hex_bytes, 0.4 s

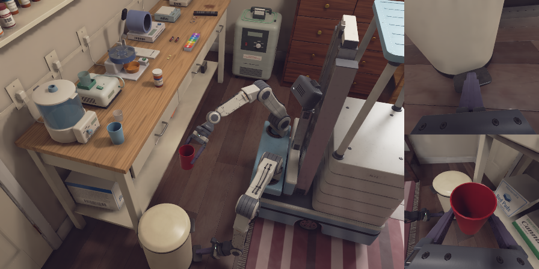R -93 1161 993, -56 56 -61, -75 -5 65, 72. L -41 1610 702, -81 57 16, 19 0 98, 0. Camera 1668, -1 71 71, 100 1 0

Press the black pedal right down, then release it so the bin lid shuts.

8037FD8068008008002B274B80387D80780F810FFF
